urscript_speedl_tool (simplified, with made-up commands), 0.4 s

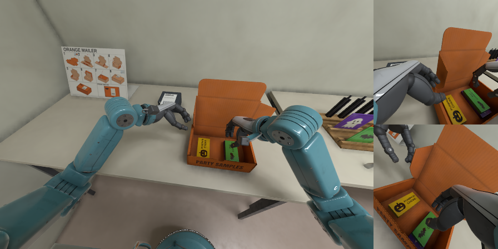R 166 376 275, -14 99 2, -8 -3 100, 31, tips 15 24 124, 21 70 125, 4 70 125. L -3 339 324, 72 68 -11, -18 3 -98, 27, tips 15 -26 125, 21 -68 125, 4 -68 125. Base. Head 5 47. Camera 502, 0 73 68, 100 0 0

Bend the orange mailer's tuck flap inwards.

right: speedl(in_tool([-0.158, -0.044, -0.166, -0.17, 0.79, 0.14]), a=5)
right: rq_move(179)
right: set_thumb([0.000, -0.005, 0.001])
right: set_index([0.000, 0.008, 0.000])
right: set_middle([0.000, 0.002, 0.000])
left: speedl(in_tool([0.003, 0.168, 0.077, -0.10, -0.69, 0.14]), a=5)
left: rq_move(184)
left: set_thumb([0.000, 0.000, 0.000])
left: set_index([0.000, 0.000, 0.000])
left: set_middle([0.000, 0.003, 0.003])
set_base([0.000, 0.000, 0.000])
set_head([0.00, 0.00])
